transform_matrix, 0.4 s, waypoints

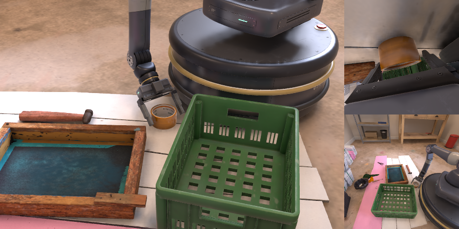R 378 -34 42, 13 75 -65, -99 17 0, 110. Camera 1054 729 769, -55 -60 -58, -74 68 0
matrix: -0.113 -0.985 0.127 0.378 -0.636 0.170 0.753 -0.034 -0.764 0.005 -0.646 0.042; gripper: 0.110

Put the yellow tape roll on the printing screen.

matrix: -0.115 -0.985 0.128 0.377 -0.631 0.172 0.757 -0.034 -0.768 0.007 -0.641 0.030
